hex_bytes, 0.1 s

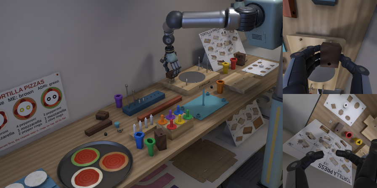R 666 628 2223, 0 100 0, -15 0 -99, 28, tips 0 -24 129, 23 102 129, 0 22 131, -23 103 129. L 139 839 1852, 6 100 -1, -67 5 74, 44, tips 0 32 144, 23 -30 147, 0 -30 147, -23 -30 147. Base. Camera 949, -4 47 88, 100 8 0

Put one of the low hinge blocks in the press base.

800800800800800800C5A8008008008008008008008008008008008008068068167F17F2806C43800800800800800800800800800800800800800800800
